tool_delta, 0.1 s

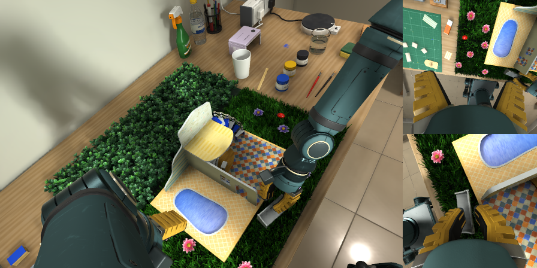R 89 627 261, -40 87 -30, -60 0 80, 19. L -144 420 91, 0 100 0, 62 0 79, 87. Camera 1448, -12 78 62, 99 15 0

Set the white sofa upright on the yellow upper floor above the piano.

R492500513500500500499 L500500500500500500501
